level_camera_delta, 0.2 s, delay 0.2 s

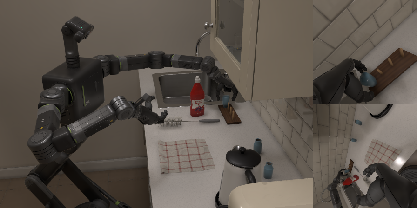R -23 695 1379, 34 0 94, 54 82 -19, 64, tips 15 7 124, 24 86 126, 6 86 125, -10 40 66, -21 39 60. L 344 899 1844, 0 100 0, -100 0 5, 64, tips 15 -7 124, 23 -86 126, 6 -86 125, -10 -40 65, -22 -39 59. Base. Camera 1875, -2 45 90, 100 4 0

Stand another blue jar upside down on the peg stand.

R500500500500500500500t500500500i500500499m500500500r500500500l500500500 L501420500500500500501t500500500i500500500m500500500r500500501l500500500 B500500500
